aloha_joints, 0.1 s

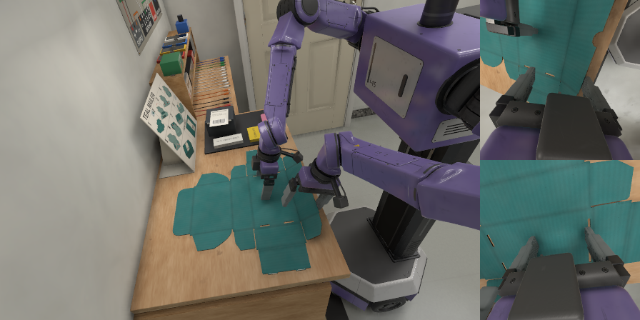R joints 121 -13 36 89 -47 -43 89, 495 28 17, 22 -1 -98, -5 -100 0, 94. L joints 110 56 51 137 -101 -69 13, 405 157 56, 35 -10 -93, -93 6 -36, 94. Torso joints 771. Base. Camera 552 579 642, 0 -74 -67, -98 13 -15
[1.928, 0.981, 0.894, 2.392, -1.771, -1.203, 0.231, 1.00, 2.104, -0.219, 0.622, 1.555, -0.814, -0.749, 1.562, 1.00, 0.771, 0.000, 0.000, 0.000]

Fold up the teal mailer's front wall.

[1.939, 0.875, 0.929, 2.288, -1.600, -1.268, 0.231, 1.00, 2.063, -0.237, 0.608, 1.523, -0.818, -0.752, 1.552, 1.00, 0.771, 0.000, 0.000, 0.000]
